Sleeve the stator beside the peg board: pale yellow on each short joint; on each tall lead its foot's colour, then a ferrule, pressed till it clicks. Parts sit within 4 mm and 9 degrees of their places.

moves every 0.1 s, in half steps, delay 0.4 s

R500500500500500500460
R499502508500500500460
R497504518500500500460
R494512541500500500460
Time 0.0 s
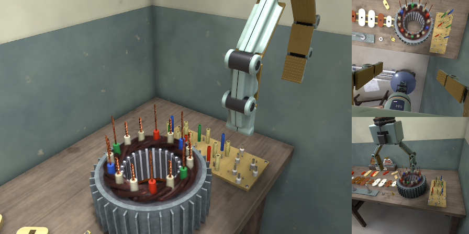C531 R535553348500600500560500580176e599389289

R491520563500500500460
R488530584500500500460
R486536594500500500460
R488542597502500501460
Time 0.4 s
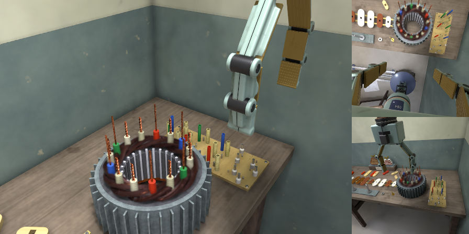C531 R534554350500600500560500580150e598390290

R487548599504500502460
R486552594504500500460
R488558590504500500460
R488568586506500500464
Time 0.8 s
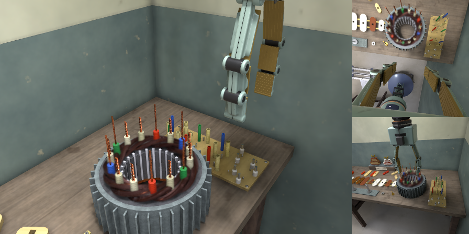C531 R532560368500600498560501580093e592395303

R490574580506500502500
R490582570
R491588563
R492594551
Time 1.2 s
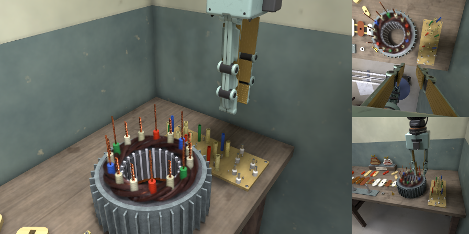C531 R529572387501600498560501580035e584405320

R494600541
R497598529
R497592518
R499572508
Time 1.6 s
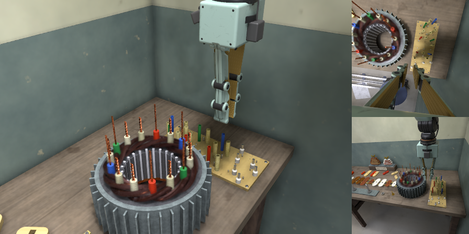C531 R528587401501600498560501580021e577418336

R499550502
R500524500
R500508500
hold
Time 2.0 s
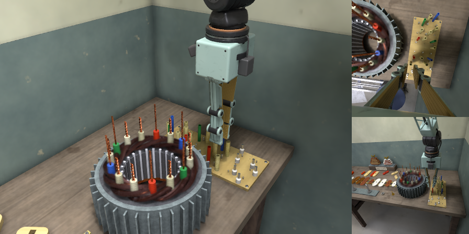C531 R527607407500600498560501580021e570431348

hold
R500502500
R500508500
R500518500
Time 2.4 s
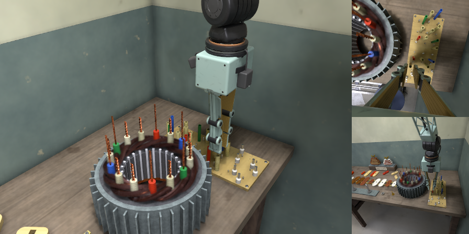C531 R527614408500600500560500580021e568435351

R500534500
R500544500
R500540500
R500526500
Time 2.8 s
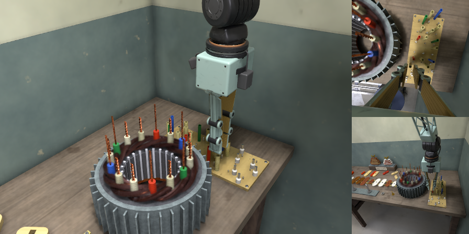C531 R527615408500600500560500580021e568435351

R500510500
hold
hold
R501500498500500500489
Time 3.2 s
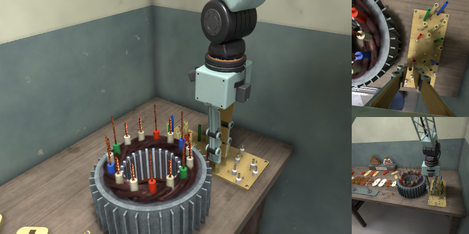C531 R527623408500600500560500580021e566440354

hold
hold
hold
hold
hold
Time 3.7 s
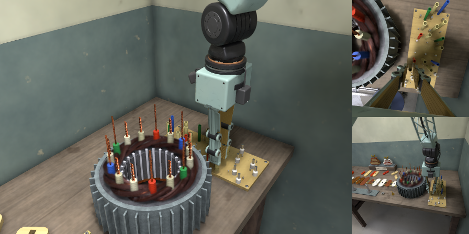C531 R527624408500600500560500580021e565441355

R500488500
R500470500
R500442500
R500420500
R498402499
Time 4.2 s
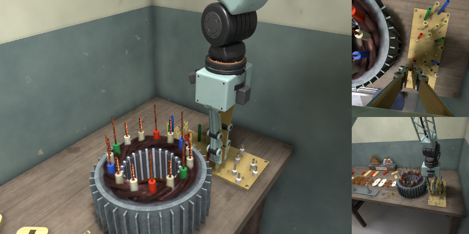C531 R527624408500600500560500580011e565441355

R495394496
R489392491
R482392486
R472396479
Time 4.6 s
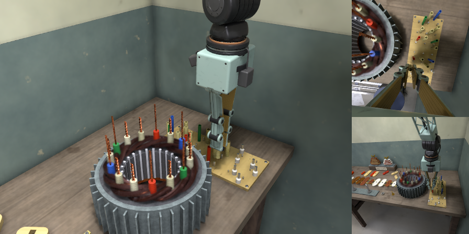C531 R527610407500600500560500580011e569434350

R462402471
R449410461
R439420455
R428436444
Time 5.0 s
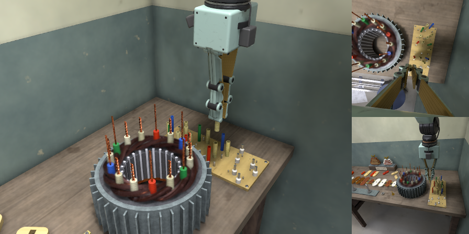C531 R524587405499600501560500580011e575421339

R422452439
R417468435
R414482431
R412496430
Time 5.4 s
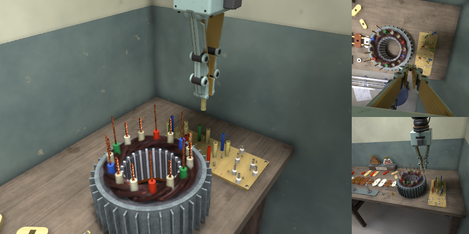C531 R513569397500600501560499580011e576413327

R412510430
R413522433
R417532435
R427542441
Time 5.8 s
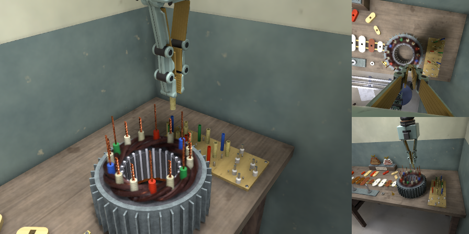C531 R496563383501600501560499580011e569412318

R440548453
R462544471
R482534486
R495518496
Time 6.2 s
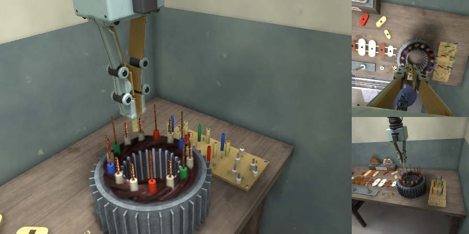C531 R478567370501600501560499580011e558416312

hold
hold
hold
R500506500
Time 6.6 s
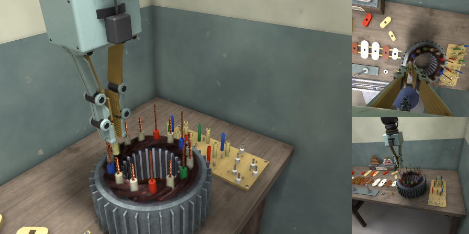C531 R471575364501600500560499580011e550421311

R500510500
R500518500
R500524500
R500538500
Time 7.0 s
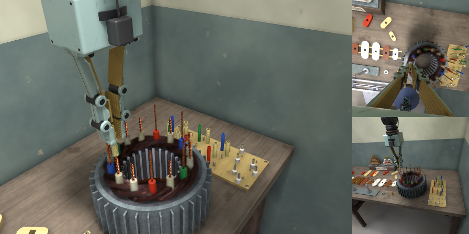C531 R471576364500600500560500580011e550421312

R500550500
R500544500
R501528498500500500510
R501510498
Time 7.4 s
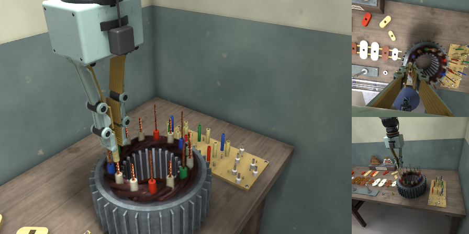C531 R471579364500600500560500580011e549422312

hold
hold
hold
hold
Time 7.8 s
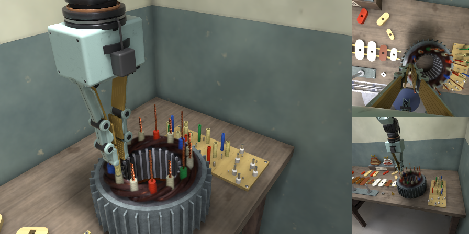C531 R471588364500600500560500580011e545426315

hold
hold
hold
R500488500
R500472500
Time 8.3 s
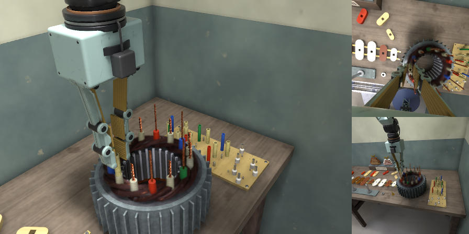C531 R471588364500600500560500580021e545426315

R501454503
R504446510
R514444534500498500500
R524450562500496500500
R533462588498494499500
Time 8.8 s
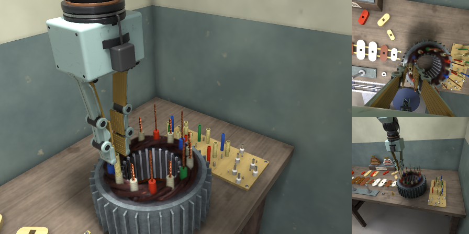C531 R471585364500600500560500580021e546425314

R537474598498492499500
R538486605500492500500
R541494608503492499500
R541504608503490499500
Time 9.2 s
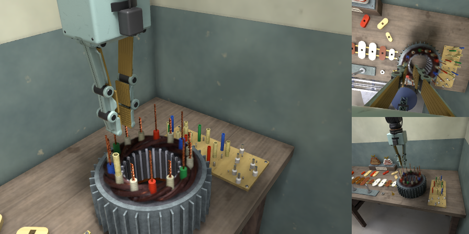C531 R475573373500600500558500581021e552420315

R539514608503490499500
R541524604503490499500
R538534601503490499500
R535548597504492500500
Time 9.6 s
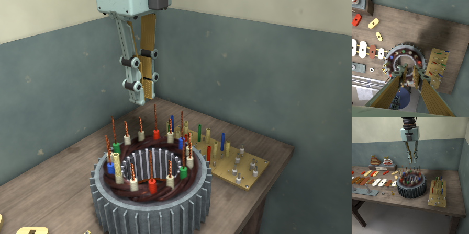C531 R483570395500600499553501585021e557423326

R534560590504492500500
R530576578504492500500
R524588567504490502500
R518602551504492502500
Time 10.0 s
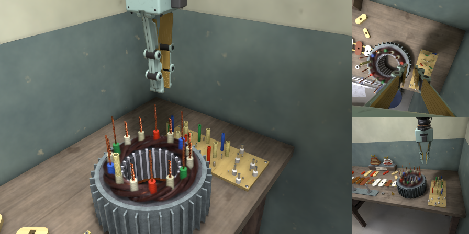C531 R492575417500600498546501589021e560431339

R511608535504492500500
R506606518504494500500
R502596505
R500570500504498502500
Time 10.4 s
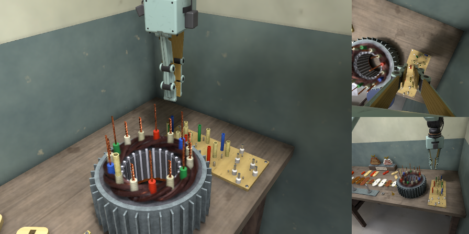C531 R498591432500600498541502591021e560443353

R499546497
R499518497
R500506500
hold
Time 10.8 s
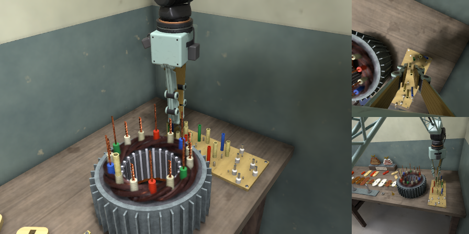C531 R499612436501600499537501593021e556456361

hold
R498516499
R498530499
R500540500
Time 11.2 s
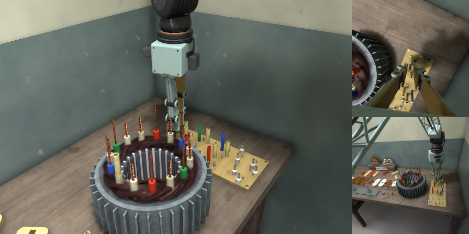C531 R499616436500600500537500593021e555458362

R500532500
R500518500
R500508500
hold
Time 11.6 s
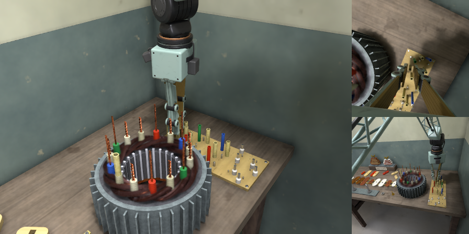C531 R499620436500600500537500593021e554460363

R500500500500500500489
hold
hold
hold
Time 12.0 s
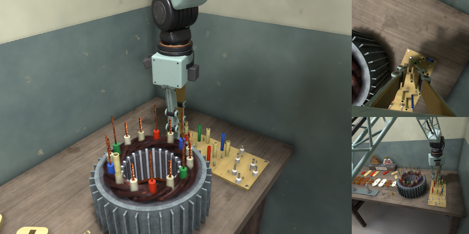C531 R499624436500600500537500593021e554463364

hold
hold
R500486500
R500468500
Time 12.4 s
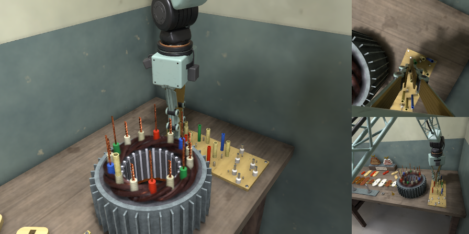C531 R499624436500600500537500593011e554463364

R500438500
R500414500
R500394496500502500500
R499388491500506500500
R494388482498508499500
R492390473498508499500
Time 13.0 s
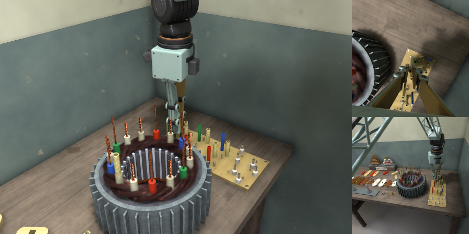C531 R499617436500600500537500593011e555459362

R488394456499508497500
R485400442499508497500
R480414429498508499500
R478428417496508498500
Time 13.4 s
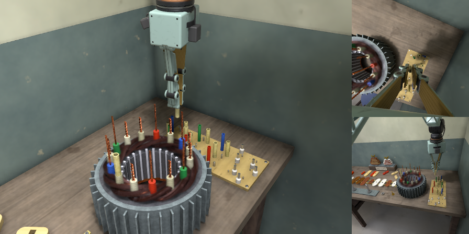C531 R499597434499600501539499592011e560445355

R475442405496510498500
R470456396496510498500
R470472390496510498500
R469486389496508498500
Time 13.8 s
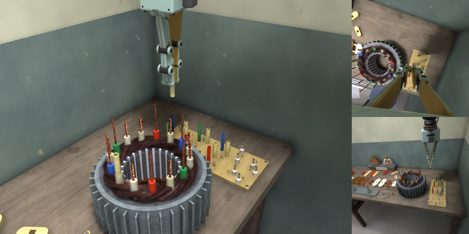C531 R495573423499600501546499589011e563431342

R469500387496508498500
R470508385496508498500
R469520387496508498500
R470530392496508500500
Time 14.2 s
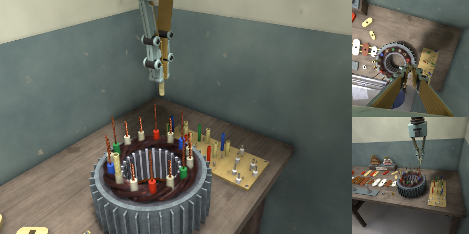C531 R490563402499600501552499585011e563421328

R473542404497506501500
R480548420497504501500
R486544446
R494534474
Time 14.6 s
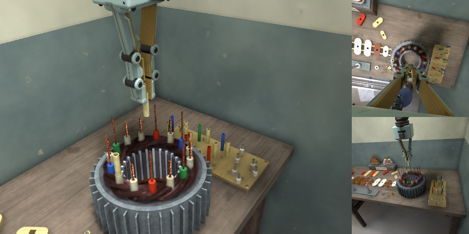C531 R483564378500600501557499582011e560415315

R499518493
hold
hold
hold
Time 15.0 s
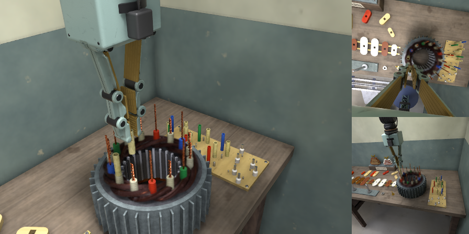C531 R478574361500600502560499580011e555416309

R500506500
R500510500
R500518500
R500524500
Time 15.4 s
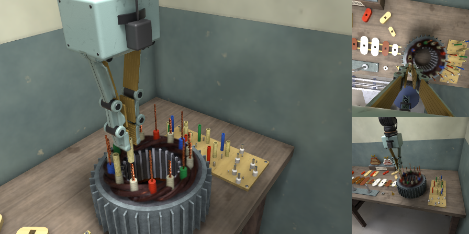C531 R478576360500600500560500580011e554416309

R500538500
R500548500
R500544500
R498528499500500500509
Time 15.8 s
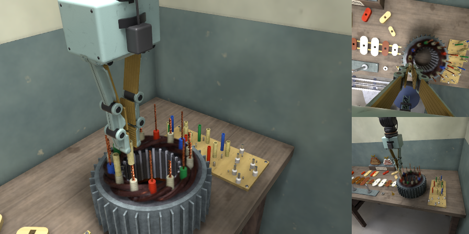C531 R478578360500600500560500580011e553417310

R500510500
hold
hold
hold
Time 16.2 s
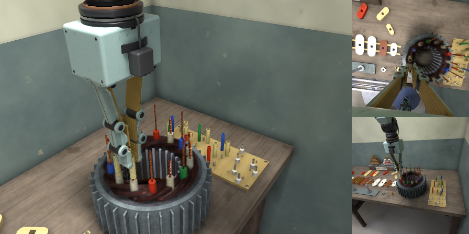C531 R478587361500600500560500580011e549421312

hold
R500486500
R500472500
R502454501
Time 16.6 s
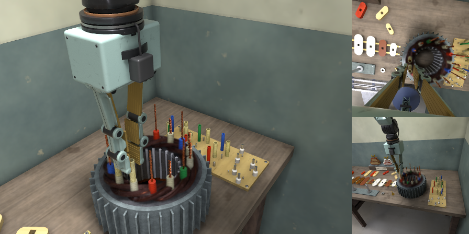C531 R478588361500600500560500580021e549422313

R505446509500496500500
R522444531500490500500
R542450555500486500500
R558462574498480499500
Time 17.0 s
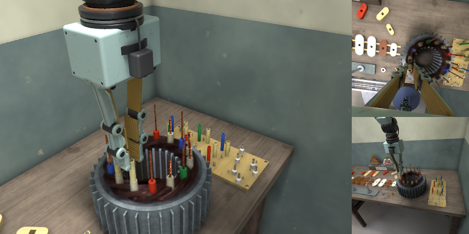C531 R478585360500600500560500580020e550421312

R566474584498476499500
R569486590501474498500
R570494590501472498500
R570502590503470499500
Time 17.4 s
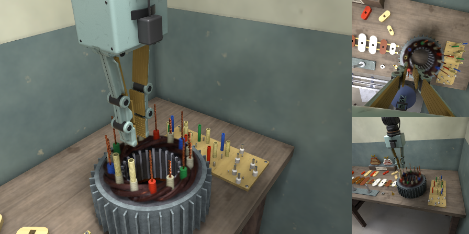C531 R483574366500600500555500584020e557415312

R570512592503468499500
R569522588503468499500
R566532586503468497500
R563548583503468497500
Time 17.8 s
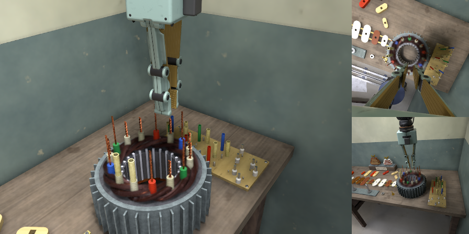C531 R497570384499600499538501593021e566414321

R559558577503468499500
R553574570503470499500
R545586558504472500500
R532600542505474498500
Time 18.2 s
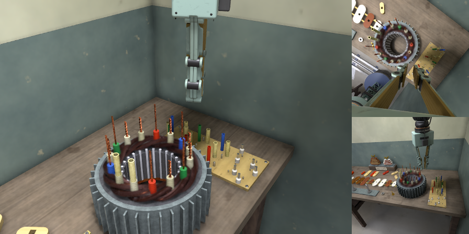C531 R512574403499600499515501599020e573418332

R523606529504476500500
R511606515504482500500
R505596504503486499500
R498570499
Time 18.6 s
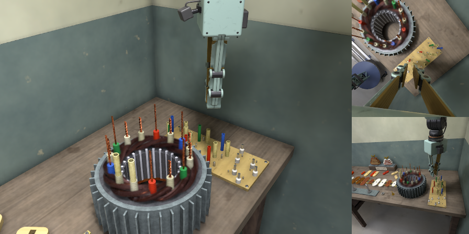C531 R522586416499600498495502600020e575427346

R498546499
R499518497
hold
R498500499502500501500
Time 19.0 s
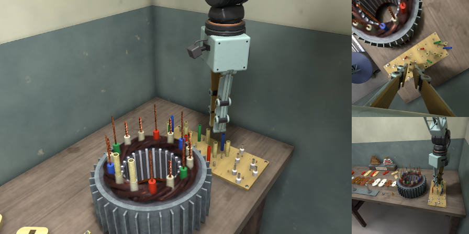C531 R527608422500600499479501598020e571438356

hold
hold
R500516500
R500530500
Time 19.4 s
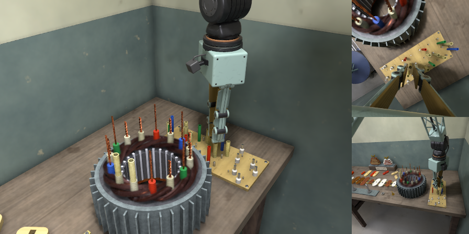C531 R527616422500600499477501597020e569442358

R500538500
R501532498
R500520500
hold
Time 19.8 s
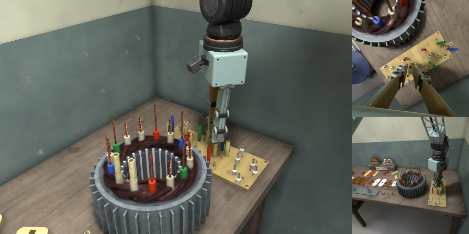C531 R527617422500600500477500597021e569442358

hold
R500498500500500500489
hold
hold
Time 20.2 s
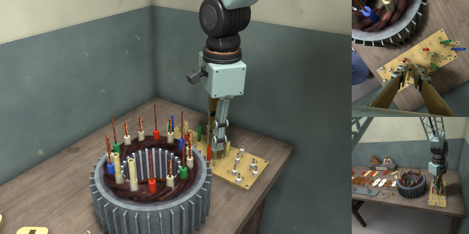C531 R527624422500600500477500597020e567446361

hold
hold
hold
R500488500
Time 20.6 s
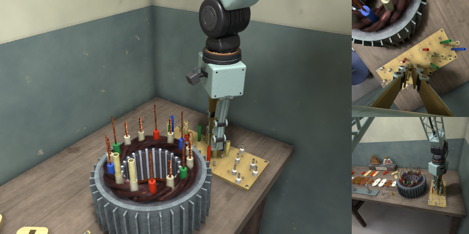C531 R527624422500600500477500597011e567446361

R500472500
R501444498500498500500
R499424497500494500500
R492404494500488500500
R483398489500482500500
R473400482498478499500
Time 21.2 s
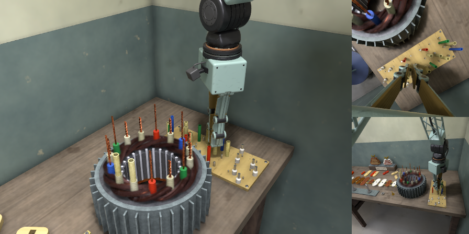C531 R527620422500600500477500597011e568445360

R463402476499474497500
R450410468499472497500
R441416460498470499500
R435426458498470499500
